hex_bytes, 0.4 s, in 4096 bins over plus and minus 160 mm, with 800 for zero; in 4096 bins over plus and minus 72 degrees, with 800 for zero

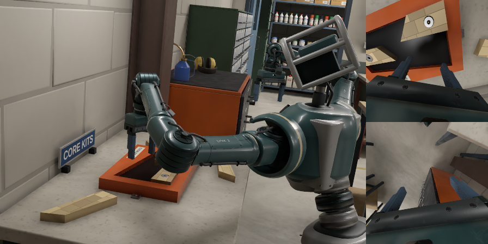R 400 326 1844, 0 100 0, -94 0 -34, 110. L -83 417 1234, 0 100 0, -68 0 -73, 71. Base. Camera 509, 2 24 97, 100 -10 0

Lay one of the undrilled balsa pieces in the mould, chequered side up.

8008008008008008000008E6CA18A38018024255BA800800800
